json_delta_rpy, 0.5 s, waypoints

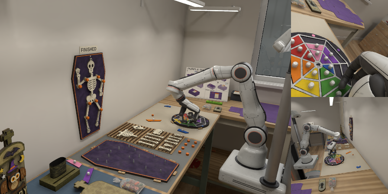R 486 -59 17, 1 0 -100, -73 -69 0, 7, tips 25 46 153, 25 86 155, 9 64 90, -15 60 80, -32 59 73. Base. Camera -105 1407 641, 52 -81 -28, -83 -56 5

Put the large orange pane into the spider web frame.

{"arm": {"position": {"x": 46.0, "y": 15.9, "z": 33.9}, "rotation": {"roll": -0.1, "pitch": 0.3, "yaw": 7.5}, "thumb": {"thumb_x": 0.0, "thumb_y": -0.2, "thumb_z": 0.9}, "index": {"index_x": -0.1, "index_y": 0.2, "index_z": 0.1}, "middle": {"middle_x": -0.2, "middle_y": -2.8, "middle_z": 12.8}, "ring": {"ring_x": 0.9, "ring_y": -2.3, "ring_z": 10.1}, "little": {"little_x": 1.2, "little_y": -2.5, "little_z": 8.1}}}
